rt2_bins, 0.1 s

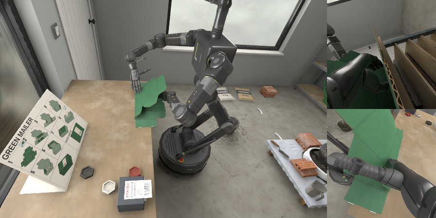R 444 -157 849, -35 -23 -91, 1 97 -25, 96, tips 122 1 32, 18 146 94, 4 155 100, -18 144 98, -39 124 84. L 395 -32 815, 90 -10 -41, 8 99 -7, 52, tips 15 -13 124, 21 -80 126, 4 -81 125, -12 -81 122, -27 -83 109. Base. Camera 448 1030 1624, -13 -74 -66, -99 10 9

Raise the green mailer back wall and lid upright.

0 127 128 127 128 128 128 0 128 128 128 134 129 127 128 127 129 128 128 128 128 128 128 128 128 128 128 128 128 114 128 128 128 128 128 128 128 128 128 128 128 128 128 128 128 128 128 128
